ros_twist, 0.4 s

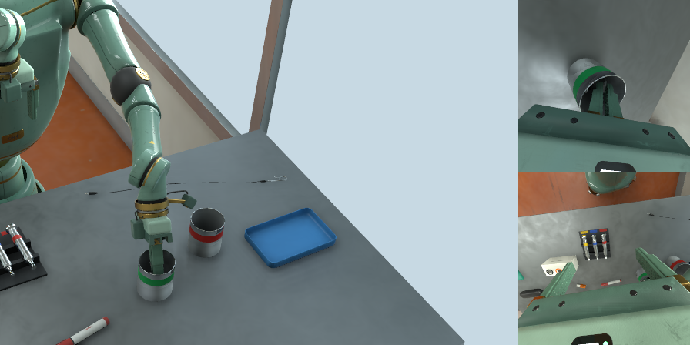R 434 -155 309, 0 0 -100, 0 100 0, 110. L 743 14 64, 47 -16 -87, 81 -32 50, 5. Camera 1693 -767 1385, -52 56 -64, 64 75 14

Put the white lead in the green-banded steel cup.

right_twist: {linear: {x: 0.000, y: 0.000, z: 0.000}, angular: {x: 0.00, y: 0.00, z: 0.00}}
right_gripper: {position: 0.110}
left_twist: {linear: {x: 0.001, y: -0.001, z: 0.000}, angular: {x: 0.00, y: 0.00, z: 0.00}}
left_gripper: {position: 0.020}
